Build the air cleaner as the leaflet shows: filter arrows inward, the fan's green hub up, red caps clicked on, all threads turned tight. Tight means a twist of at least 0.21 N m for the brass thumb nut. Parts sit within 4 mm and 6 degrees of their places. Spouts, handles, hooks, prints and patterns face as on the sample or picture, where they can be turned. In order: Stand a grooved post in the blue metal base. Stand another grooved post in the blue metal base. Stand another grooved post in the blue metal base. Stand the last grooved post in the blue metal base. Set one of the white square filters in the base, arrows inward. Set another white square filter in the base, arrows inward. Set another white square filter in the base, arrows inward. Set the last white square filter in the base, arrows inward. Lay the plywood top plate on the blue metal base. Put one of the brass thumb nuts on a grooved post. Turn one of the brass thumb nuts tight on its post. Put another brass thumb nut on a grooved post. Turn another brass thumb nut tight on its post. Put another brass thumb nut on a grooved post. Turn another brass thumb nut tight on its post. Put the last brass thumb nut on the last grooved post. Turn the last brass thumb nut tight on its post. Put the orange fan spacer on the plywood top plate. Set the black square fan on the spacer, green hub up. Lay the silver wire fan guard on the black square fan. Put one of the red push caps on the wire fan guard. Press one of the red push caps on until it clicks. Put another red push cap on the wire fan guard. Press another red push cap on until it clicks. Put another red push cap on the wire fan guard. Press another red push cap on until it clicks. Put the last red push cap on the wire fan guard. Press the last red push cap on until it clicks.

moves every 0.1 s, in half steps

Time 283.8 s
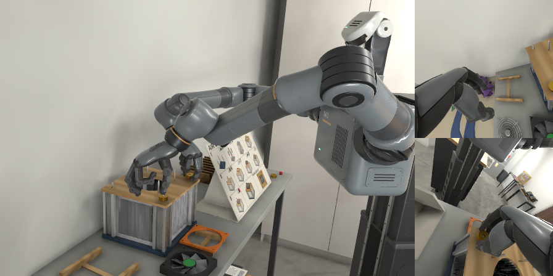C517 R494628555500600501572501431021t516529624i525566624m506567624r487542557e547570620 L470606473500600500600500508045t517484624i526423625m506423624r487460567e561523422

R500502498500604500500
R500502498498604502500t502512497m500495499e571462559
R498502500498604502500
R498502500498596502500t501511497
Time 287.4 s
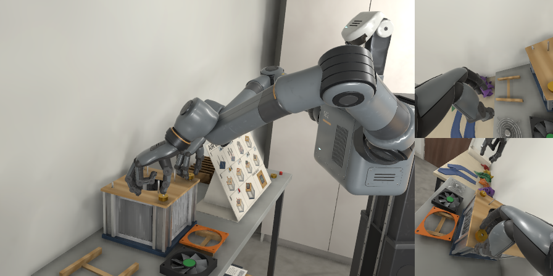C517 R495627555501600501436501423034t517521624i526572625m506572624r487540566e570556636 L470606473500600500600500508045t517484624i526423625m506423624r487460567e561523422

R494498496500426500500
R498498498500424500500e464500481
R502498500500418500500
R502498500498408498500
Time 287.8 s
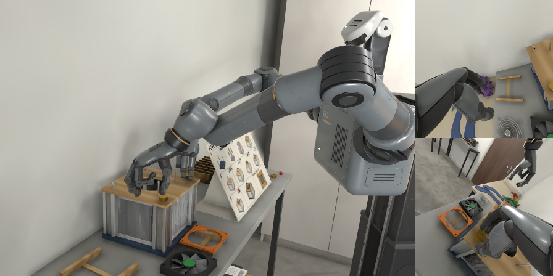C517 R494626554500600501482501402034t517522624i526572625m506572624r487540566e563556632 L470606473500600500600500508045t517484624i526423625m506423624r487460567e561523422

R500500498500400498500
R498500498500398498500e429532447
R500500498500398498500
R500500498502396500500
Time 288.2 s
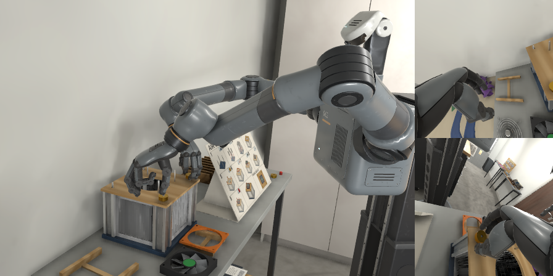C517 R494626554500600499562499422034t517522624i526572625m506572624r487540566e549563622 L470606473500600500600500508045t517484624i526423625m506423624r487460567e561523422

R500500498502396500500e441516433
R500500500502396500500
R500502500504396500500e457500437
R500502500504398500500e461472439
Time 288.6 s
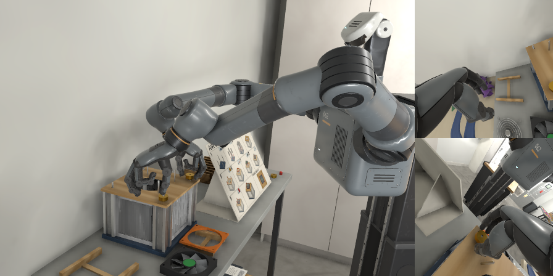C517 R494627554500600499599500488034t517522624i526572625m506572624r487540566e537566608 L470606473500600500600500508045t517484624i526423625m506423624r487460567e561524422

R500502500504398500500e469444441
R502502500502398502500e479440454
R502504500502396502500e491450468
R502502502502396500500e494458476
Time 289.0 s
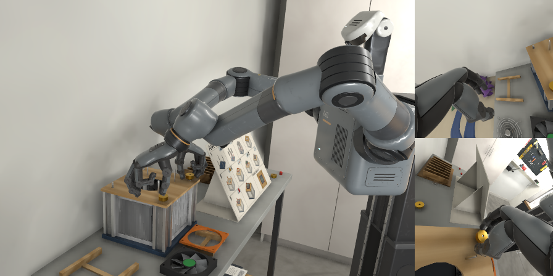C517 R494627554500600500579500561034t517522624i526572625m506572624r487540566e533554598 L470606473500600500600500508045t517484624i526423625m506423624r487460567e561523422

R502502502502414500500
R500502500500454500500
hold
hold
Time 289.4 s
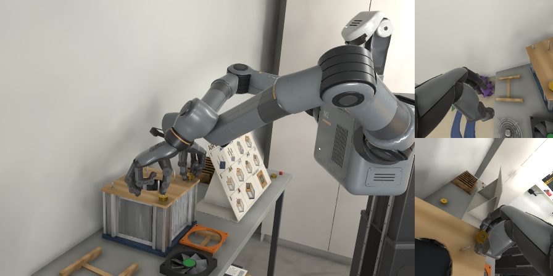C517 R494627554501600500557500582034t517522624i526572625m506572624r487540566e533551597 L470606473500600500600500508045t517484624i526423625m506423624r487460567e561523422

R500500500
Rt500505500i500496500m500496500
R502500500t500506500i500495500
R502500500500502500500t500506500i500495500m500495500
